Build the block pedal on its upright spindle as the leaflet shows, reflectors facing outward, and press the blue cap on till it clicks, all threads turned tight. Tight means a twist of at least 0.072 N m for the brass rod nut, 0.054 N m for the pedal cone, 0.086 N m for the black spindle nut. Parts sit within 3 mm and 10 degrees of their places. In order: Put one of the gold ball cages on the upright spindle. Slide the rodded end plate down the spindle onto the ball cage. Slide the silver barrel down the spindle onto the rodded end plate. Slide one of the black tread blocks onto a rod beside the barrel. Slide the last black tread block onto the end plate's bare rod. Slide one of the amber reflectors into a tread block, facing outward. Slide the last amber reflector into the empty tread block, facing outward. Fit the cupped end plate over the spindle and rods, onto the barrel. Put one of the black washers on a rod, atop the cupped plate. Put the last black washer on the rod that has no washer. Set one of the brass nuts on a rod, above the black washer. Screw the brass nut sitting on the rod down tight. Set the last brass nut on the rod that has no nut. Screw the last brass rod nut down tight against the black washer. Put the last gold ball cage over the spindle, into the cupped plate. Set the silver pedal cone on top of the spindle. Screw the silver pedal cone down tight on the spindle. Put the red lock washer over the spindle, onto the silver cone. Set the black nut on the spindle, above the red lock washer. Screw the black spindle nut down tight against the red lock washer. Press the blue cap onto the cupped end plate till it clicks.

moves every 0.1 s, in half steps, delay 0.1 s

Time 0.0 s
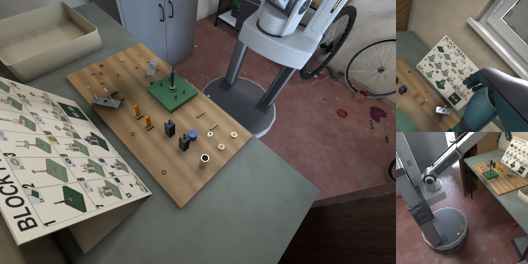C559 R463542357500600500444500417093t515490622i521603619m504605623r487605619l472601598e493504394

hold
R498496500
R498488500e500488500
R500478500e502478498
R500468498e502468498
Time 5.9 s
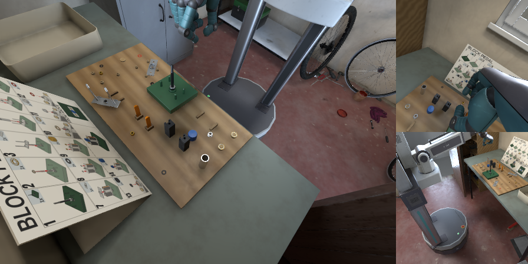C559 R507564337515598484435498424009t517527604i518566605m506536587r491531578l482532570e530519387

R552590477494504494500
R552590477492504493500
R554590475492504493500
R552590477494504494500
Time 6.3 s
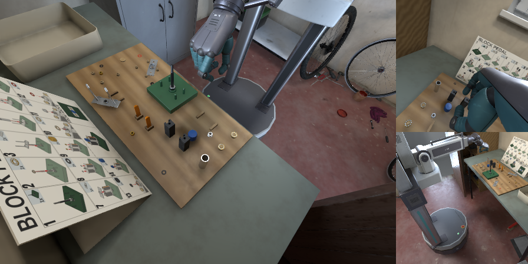C559 R518583332519596479433497426009t517528604i517568605m506536587r491532578l482532570e539535385

R552592477494504494500
R552592475494504496500
R552592475494504496500
R552590477494504496500
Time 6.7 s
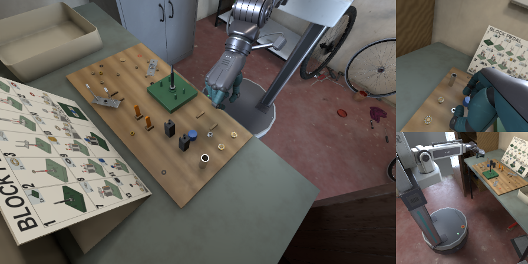C559 R530603327521594475430497428009t517528604i517568605m506536587r491532578l482532570e548552383

R549584479494502496500
R539572482496502496500
R529562486
R519550491498502498500
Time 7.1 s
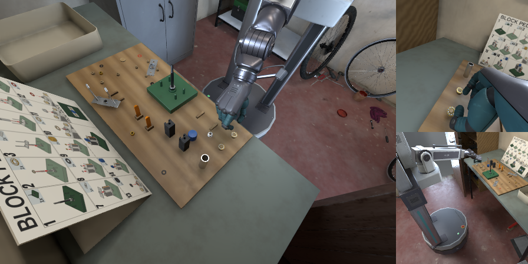C559 R539619323523593472429496430009t517528604i517568605m506536587r491532578l482532570e555566380

R508536495
R502518498
R500506500
hold
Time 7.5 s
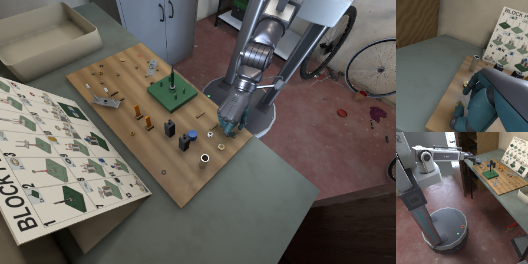C559 R540624322524593471429496430009t517528604i517568605m506536587r491532578l482532570e556570379

hold
hold
hold
R496500500
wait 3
R498508500
R496516500
R496520500
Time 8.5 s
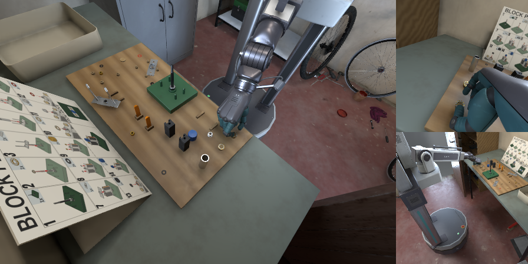C559 R540625322524593471429496430009t517528604i517568605m506536587r491532578l482532570e555571379

R498520500
R498518500
R498514500
hold
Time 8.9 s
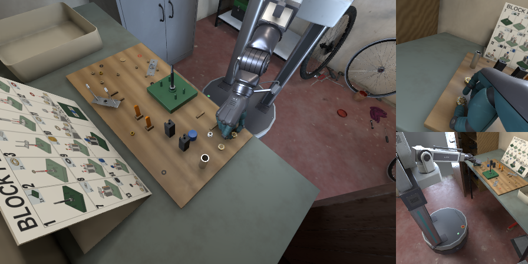C559 R540629322524593471429496430009t517528604i517568605m506536587r491532578l482532570e555574379

hold
Rt500502500i500498500
Rt500505499i501495499
hold
Rt500504500i501495499
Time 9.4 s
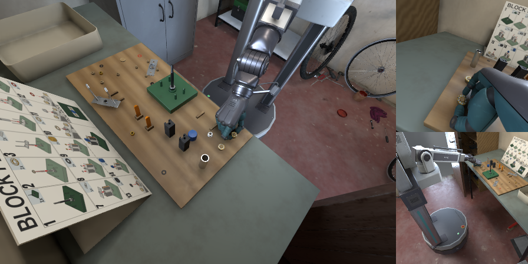C559 R540629322524593471429496430005t517530604i518565605m506536587r491532578l482532570e555575379

Rt500499500i500499500
Ri500498499m500500498r500499497l501500499
Rm500499496r500499496l501500497
Rt500502499i500498499l501499497
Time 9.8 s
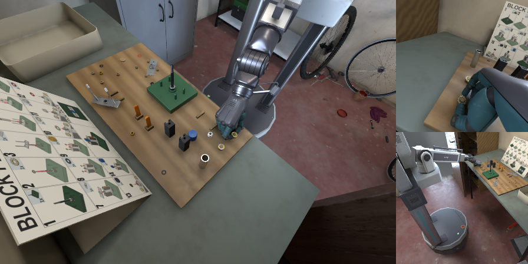C559 R540629322524593471429496430004t517530604i518563605m506536586r491531578l482532570e555575379

Rm500499496r500499496l501499497
Rm500499497r500499496
Ri500498499m500499497l501500498
Rr500500497
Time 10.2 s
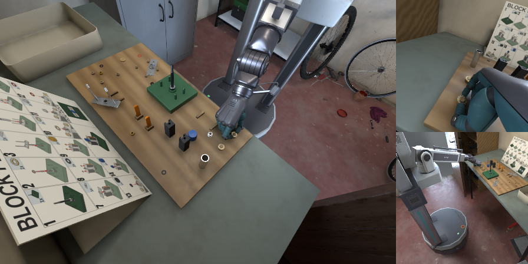C559 R540629322524593471429496430002t517531604i518563605m506535581r491530574l482531566e555575379

R498496500
R498490500
R498482500
R496476502t500501500i500498500
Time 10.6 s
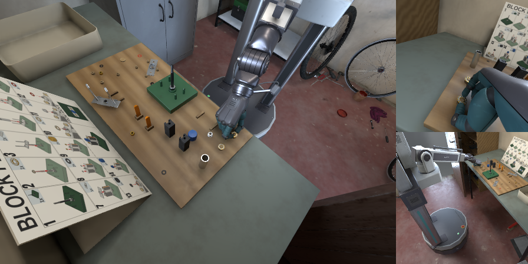C559 R540627322523593471429496430001t517532603i518562604m506534580r491530572l482531565e555573379

R488472507i500498500
R479468513t500501501i500500501m500502507r500501506l500501506
R477472515t500504501i500497500
Rt500505500i501496499m500502506
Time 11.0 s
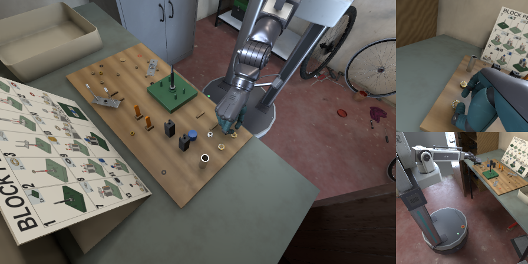C559 R537621324524593471429496430000t517533604i519560604m506535583r492531575l482531567e553568381

Rt500505500i501495499
R498500500i501495499
R498500500t500502500i500496499
R500502498t500498500i499505501
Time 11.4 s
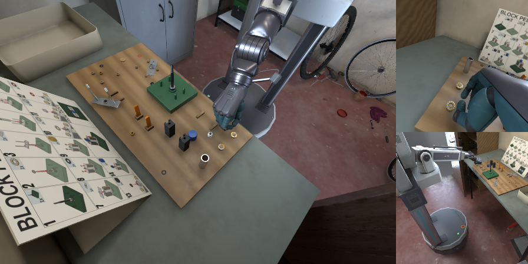C559 R536620325524593471429496430000t517538604i520555603m506536587r491531579l482532570e553567382

R507506492t500494500i498509502
R513510489t500490501i498512502
R515514487t500491500i499509501
R511516489
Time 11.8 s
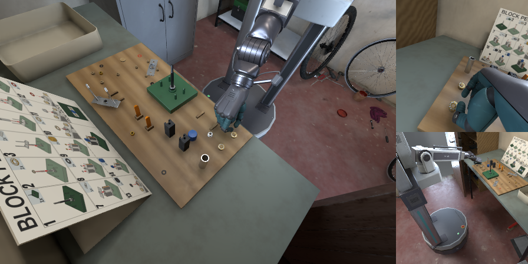C559 R538622323523593471429496430003t517532604i518564605m506536587r491531579l482532570e555569380

R504510494
R500504498
hold
hold
R500510500
